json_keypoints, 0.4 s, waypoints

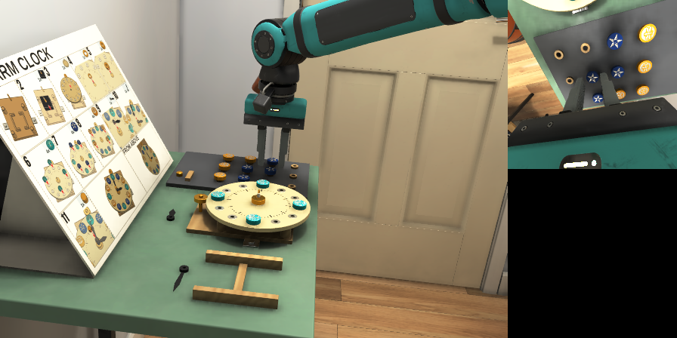R 579 -477 41, 0 0 -100, 100 -8 0, 28. Camera 602 520 439, 1 -92 -39, -100 -4 6
{"arm": {"points": [578.7, -477.7, 161.3, 555.3, -475.5, 41.2, 603.1, -479.4, 41.4]}}

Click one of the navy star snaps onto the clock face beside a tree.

{"arm": {"points": [579.6, -477.5, 148.5, 556.2, -475.2, 28.4, 604.0, -479.1, 28.6]}}
